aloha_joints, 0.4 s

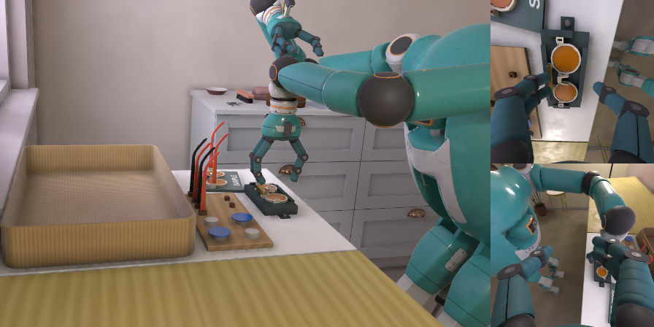R joints 64 63 -2 107 134 -90 51, 401 -150 334, -24 87 -44, 97 24 -5, 59, tips 0 -39 145, 12 38 146, -12 38 146. L joints 101 31 -70 89 -98 92 -98, 484 -20 64, 0 0 -100, -100 -7 0, 64, tips 0 41 145, 12 -40 147, -12 -40 146. Torso joints 413. Base. Camera 857 1116 432, -24 -93 -28, -97 23 7
[1.764, 0.547, -1.214, 1.554, -1.708, 1.605, -1.707, 0.51, 0.000, 0.041, 0.145, 0.012, -0.040, 0.147, -0.012, -0.040, 0.146, 1.123, 1.101, -0.038, 1.861, 2.337, -1.566, 0.890, 0.47, 0.000, -0.039, 0.145, 0.012, 0.038, 0.146, -0.012, 0.038, 0.146, 0.413, 0.000, 0.000, 0.000]

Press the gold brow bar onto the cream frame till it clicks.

[1.737, 0.537, -1.235, 1.544, -1.735, 1.578, -1.712, 0.51, 0.000, 0.041, 0.145, 0.012, -0.040, 0.147, -0.012, -0.040, 0.146, 1.124, 1.100, -0.039, 1.858, 2.337, -1.567, 0.888, 0.48, 0.000, -0.039, 0.146, 0.012, 0.038, 0.147, -0.012, 0.038, 0.147, 0.413, 0.000, 0.000, 0.000]
